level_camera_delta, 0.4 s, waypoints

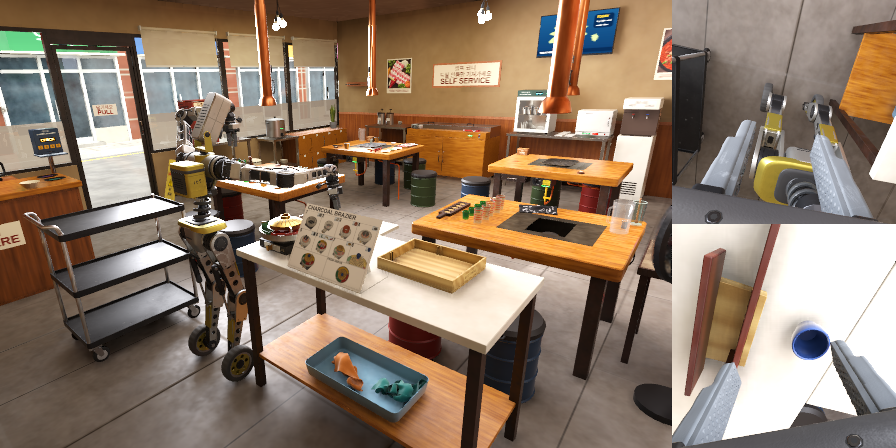R -9 649 2134, 16 99 -2, 12 0 99, 74. L -622 342 2483, 1 100 0, 74 0 -67, 46. Base. Camera 798, -1 33 94, 100 3 0

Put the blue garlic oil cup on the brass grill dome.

R547544523498508490500 L500500500 B500500500
